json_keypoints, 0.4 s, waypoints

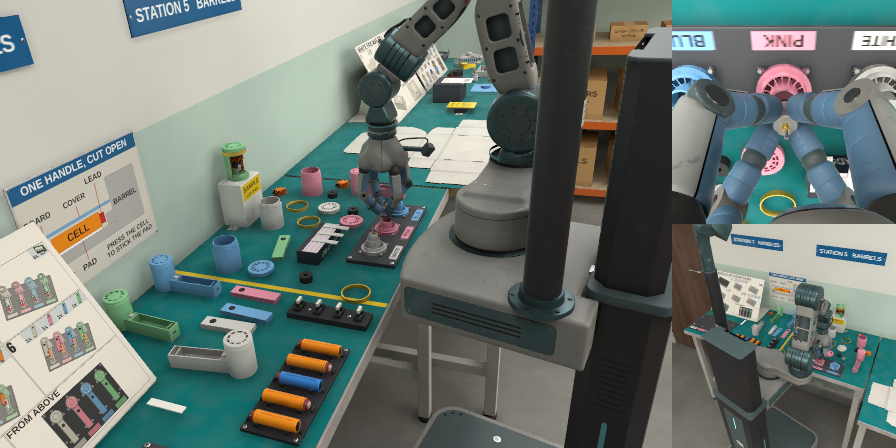R 341 -118 71, -1 0 -100, 56 83 0, 14, tips 0 -15 155, 16 0 156, 0 18 156, -17 0 155. Base. Camera -200 849 592, 51 -73 -45, -84 -54 -8
{"arm": {"points": [341.8, -118.0, 191.5, 331.8, -131.9, 71.5, 350.4, -103.9, 71.4], "thumb": [0.0, -14.8, 155.1], "index": [15.8, 0.0, 155.6], "middle": [0.0, 17.8, 156.0], "ring": [-16.5, 0.0, 155.4]}, "base": [0.0, 0.0, 0.000]}

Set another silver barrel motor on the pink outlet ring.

{"arm": {"points": [339.6, -118.3, 180.1, 333.4, -126.6, 60.1, 344.5, -110.0, 60.1], "thumb": [0.0, -2.3, 148.6], "index": [-11.2, -2.5, 138.5], "middle": [0.0, -8.4, 140.2], "ring": [8.5, -3.0, 140.4]}, "base": [0.2, 0.0, 0.000]}
